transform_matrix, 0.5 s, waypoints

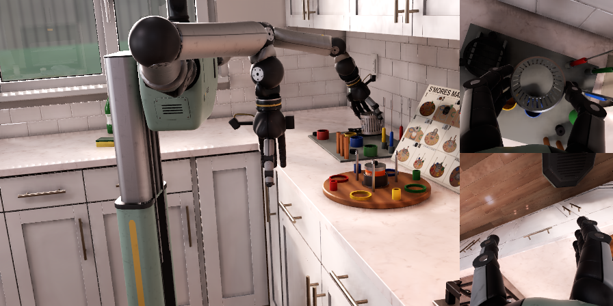R 338 -356 193, 0 0 -100, 0 100 0, 126, tips 0 -75 145, 23 74 147, 0 74 147, -23 74 147. L 658 596 128, 43 22 -87, 50 -87 2, 86, tips 0 54 145, 23 -45 147, 0 -49 146, -23 -45 146. Base. Camera 448 -1605 573, -16 95 -26, 99 15 -7
right matrix: -1.000 0.001 -0.003 0.338 0.001 1.000 -0.002 -0.356 0.003 -0.002 -1.000 0.193; gripper: 0.126; thumb: 0.000 -0.075 0.145; index: 0.023 0.074 0.147; middle: 0.000 0.074 0.147; ring: -0.023 0.074 0.147
left matrix: 0.753 0.496 0.431 0.658 0.444 -0.868 0.224 0.596 0.485 0.022 -0.874 0.128; gripper: 0.086; thumb: 0.000 0.054 0.145; index: 0.023 -0.045 0.147; middle: 0.000 -0.049 0.146; ring: -0.023 -0.045 0.146
base: 0.000 0.000 0.000

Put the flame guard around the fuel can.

right matrix: -1.000 0.001 -0.002 0.338 0.001 1.000 -0.001 -0.357 0.002 -0.001 -1.000 0.193
left matrix: 0.837 0.246 0.488 0.613 0.231 -0.969 0.091 0.473 0.495 0.037 -0.868 0.180; gripper: 0.071; thumb: 0.000 0.048 0.145; index: 0.023 -0.043 0.146; middle: 0.000 -0.043 0.146; ring: -0.023 -0.041 0.146
base: 0.000 0.001 0.000
